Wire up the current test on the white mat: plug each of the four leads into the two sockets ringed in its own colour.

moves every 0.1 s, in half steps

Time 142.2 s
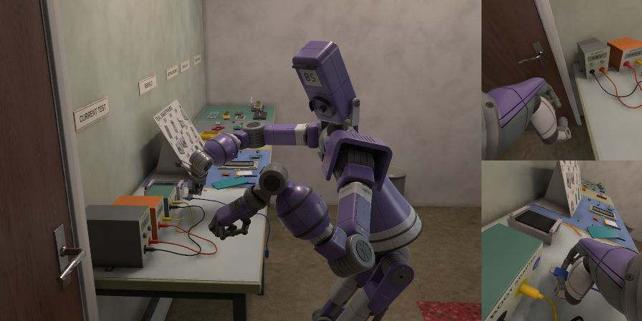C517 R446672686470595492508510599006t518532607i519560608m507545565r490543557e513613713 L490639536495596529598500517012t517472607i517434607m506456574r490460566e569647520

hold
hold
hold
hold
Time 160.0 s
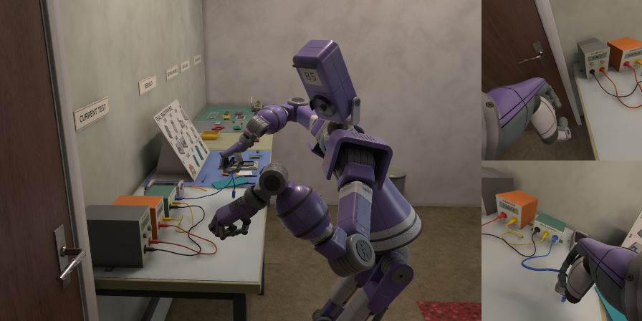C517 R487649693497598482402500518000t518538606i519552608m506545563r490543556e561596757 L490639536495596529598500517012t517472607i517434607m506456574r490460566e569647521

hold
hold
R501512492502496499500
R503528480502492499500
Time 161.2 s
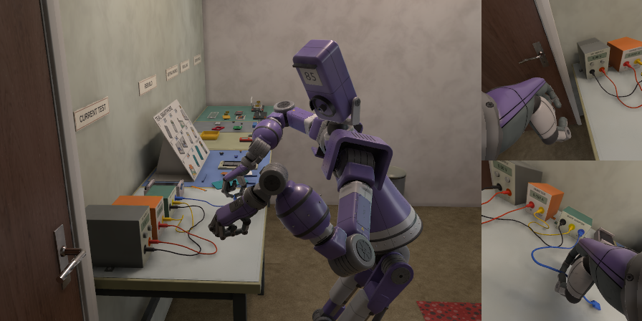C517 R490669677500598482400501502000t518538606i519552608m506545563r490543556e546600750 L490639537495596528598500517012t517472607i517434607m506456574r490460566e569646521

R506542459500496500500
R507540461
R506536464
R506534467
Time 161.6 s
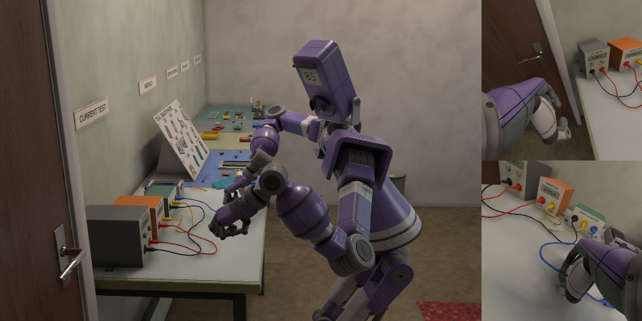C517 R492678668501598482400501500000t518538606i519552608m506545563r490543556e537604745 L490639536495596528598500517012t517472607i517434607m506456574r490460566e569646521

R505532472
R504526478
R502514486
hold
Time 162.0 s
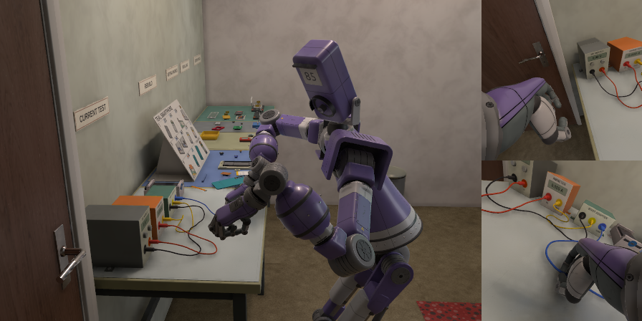C517 R492683664500598483400501501000t518538606i519552608m506545563r490543556e532607741 L490639536495596528598500517012t517472607i517434607m506456574r490460566e569646521

hold
R501500502
hold
Rt500503498i501498497m500500502r500499502
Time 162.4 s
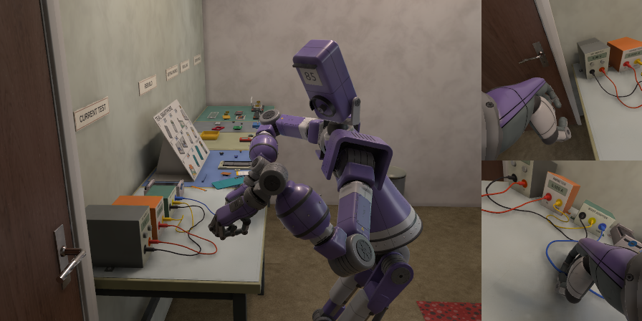C517 R492683664500598482400501501000t518538606i519552608m506545563r490543556e532607741 L490639536495596528598500517012t517472607i517434607m506456574r490460566e569647521

Rt499496500i499507499m500499505r500499505
Rt499490501i498514499m500497509r500498509
Rt500489502i498514500m500498508r500498508
Rt500493501i499508500m500500505r500499505
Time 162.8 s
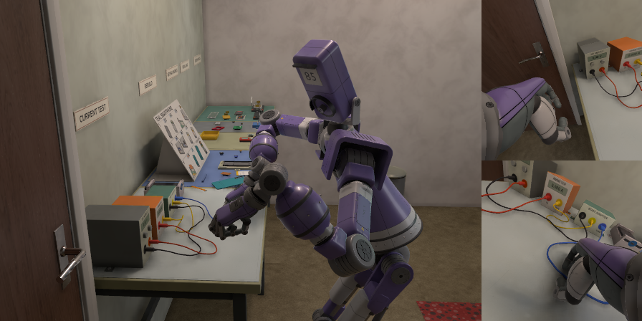C517 R493683664500598482400501500011t517528607i517566607m506542572r490540565e532607741 L490639536495596529598500517012t517472607i517434607m506456574r490460566e569647521

Rt500498499m500501503
hold
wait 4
R500496500
R500486500
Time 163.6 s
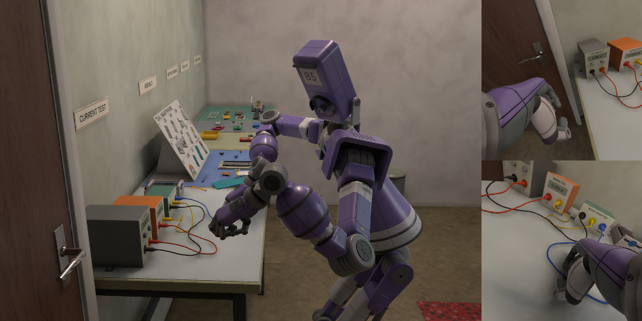C517 R493683664501598482400501500013t517527606i517567607m506543574r490540566e532607741 L490639536495596529598500517012t517472607i517434607m506456574r490460566e569647521

R500474500
R500460500
R500450500
R500454500
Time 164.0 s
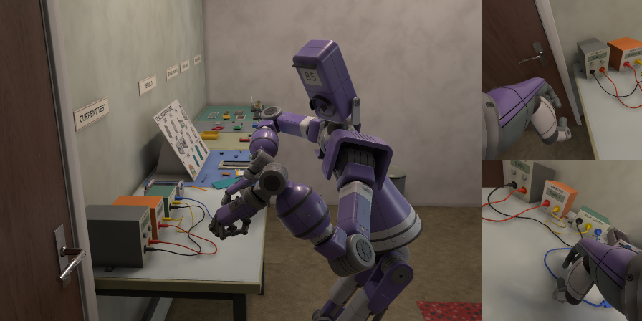C517 R493675664500598482400500501013t517527606i517567607m506543574r490540566e534603742 L490639536495596529598500517012t517472607i517434607m506456574r490460566e569647521

R500468500e504476502
R500482500
hold
hold
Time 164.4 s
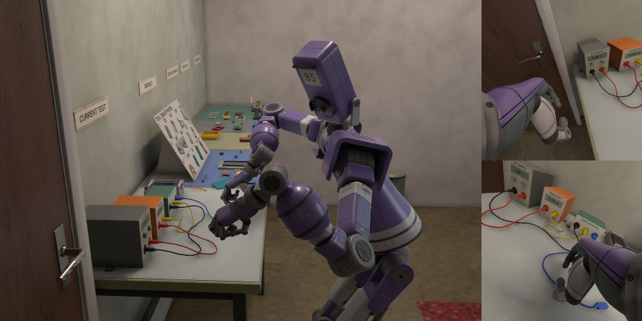C517 R493671664500598482400501500013t517527606i517567607m506543574r490540566e534600742 L490639536495596529598500517012t517472607i517434607m506456574r490460566e569647521

hold
R498500501500504500500
R500500503500512500500
R502498506500522500500
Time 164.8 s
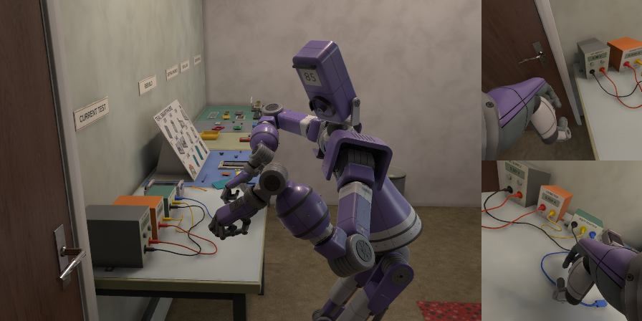C517 R492671664500598482400501504013t517527606i517567607m506543574r490540566e534600742 L490639536495596528598500517012t517472607i517434607m506456574r490460566e569647521

R503496508500530500500
R501496509500534500500
R502496510500538500500
R502496510500538500500
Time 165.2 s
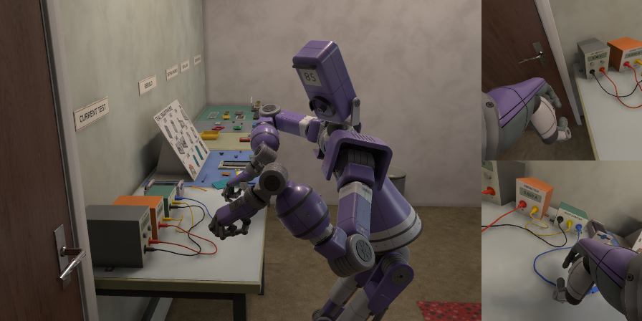C517 R493670666495598483405501532013t517527606i517567607m506543574r490540566e531601739 L490639536495596528598500517012t517472607i517434607m506456574r490460566e569647521

R502496510500538500500
R502494510503538500500e473494472
R502494510502540499500e474494470
R502496510500540500500e476498470
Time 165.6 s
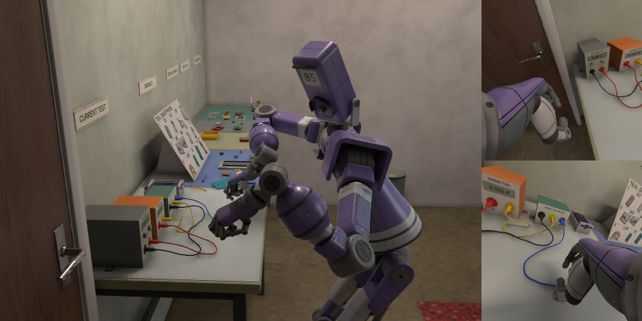C517 R493668669490598485418501557013t517527606i517567607m506543574r490540566e526600734 L490639536495596528598500517012t517472607i517434607m506456574r490460566e569647521

R502496510500540500500
R502498510500538500500
R502498510502538499500
R502498510502538499500e482498474
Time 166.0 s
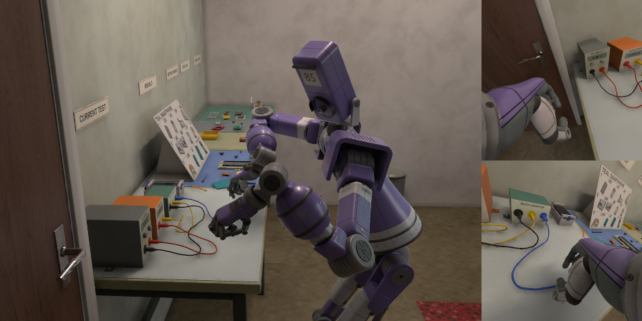C517 R494668671487598489438500578013t517527606i517567607m506543574r490540566e522601729 L490639537495596528598500517012t517472607i517434607m506456574r490460566e569647521

R501498509500538500500e482480471
R502500510500538500500e484466467
R502500510500538500500e486460466
R501498512500538500500e489466471
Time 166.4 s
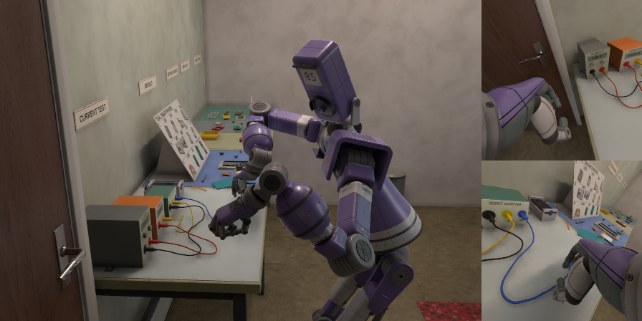C517 R494668673483598493462501592013t517527606i517567607m506543574r490540566e518595723 L490639536495596528598500517012t517472607i517434607m506456574r490460566e569647521

R504500512502538499500e489484474
R504500512502540499500e490482475
R501500512501540502500e491486477
R501498512502538503500e493492483
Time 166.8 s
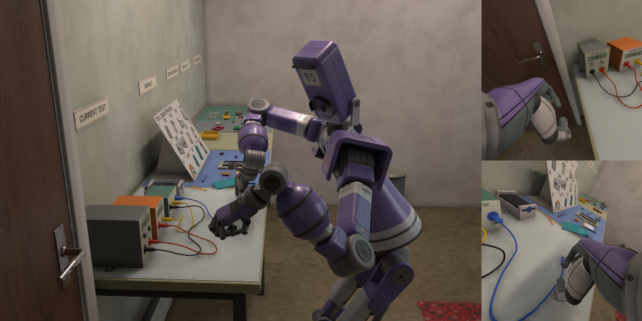C517 R494667676482598498486500599013t517527606i517567607m506543574r490540566e516591718 L490639536495596528598500517012t517472607i517434607m506456574r490460566e569647521

R504502512501538502500e494492485
R502502510501538502500e495480479
R501500512502538503500
R502502510502538503500
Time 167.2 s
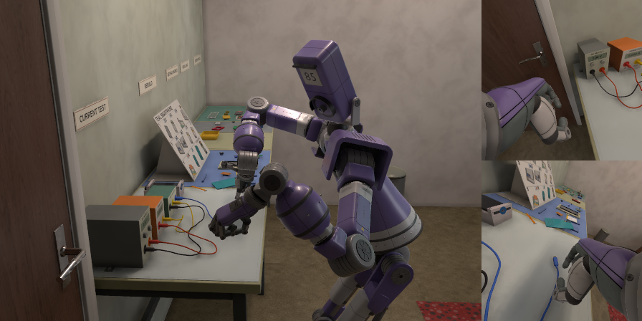C517 R495668679480598505518499598013t517527606i517567607m506543574r490540566e515589714 L490639536495596528598500517012t517472607i517434607m506456574r490460566e569646521

R504506512501538502500
R501506512502538503500
R500506510502540503500
R501508509502538503500
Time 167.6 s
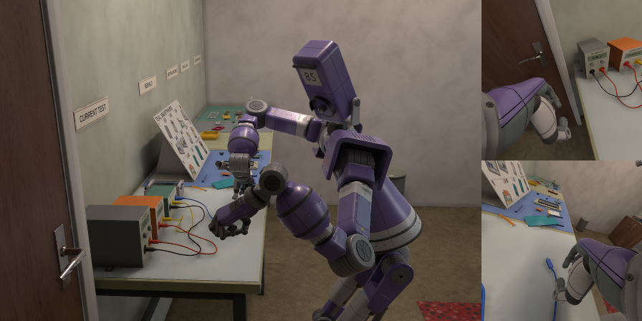C517 R495669681480597512545498589013t517527606i517567607m506543574r490540566e514592713 L490639536495596529598500517012t517472607i517434607m506456574r490460566e569647521

R501508509502538503500
R501508509502538503500
R501510509500538503500
R501510509501538504500
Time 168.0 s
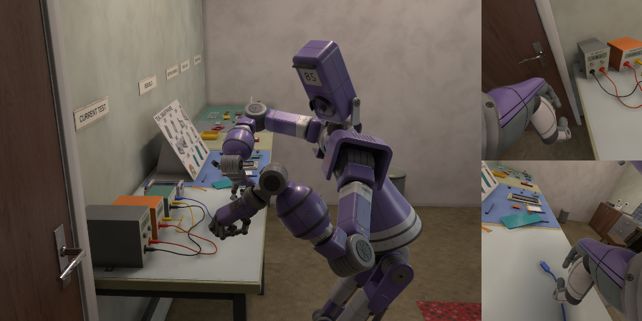C517 R495671684482597518568499573013t517527606i517567607m506543574r490540566e514595714 L490639536495596528598500517012t517472607i517434607m506456574r490460566e569647521

R500510510502538503500
R501510509502538503500e500508503
R501510509502538503500e501504504
R501508509502536503500
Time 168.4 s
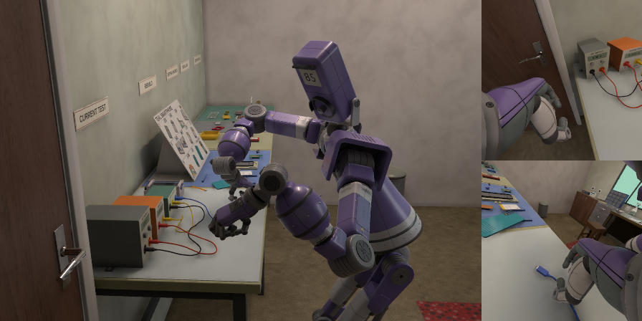C517 R496673686486596525586499551013t517527606i517567607m506543574r490540566e514597714 L490639536495596529598500517012t517472607i517434607m506456574r490460566e569647521

R500506507501532502500
R499504506500524503500
R500504503500516503500
R501502502500508500500
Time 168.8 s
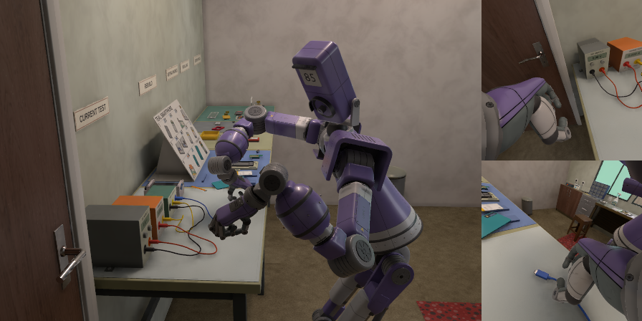C517 R496674687489596527593501537013t517527606i517567607m506543574r490540566e514598716 L490639537495596528598500517012t517472607i517434607m506456574r490460566e568647521

hold
hold
R495508513
R490518527
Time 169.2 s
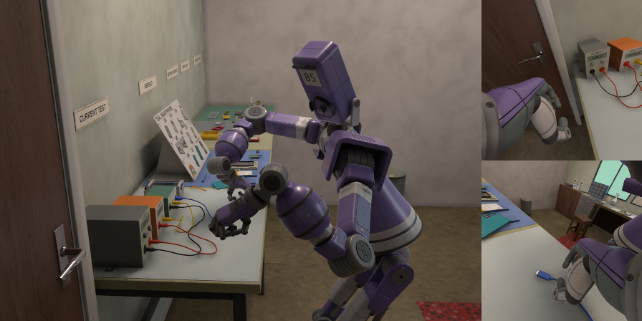C517 R495675689489596527593500536013t517527606i517567607m506543574r490540566e514599716 L490639536495596529598500517012t517472607i517434607m506456574r490460566e569647521

R486530539500498500500
R484538543
R487538531
R495532513
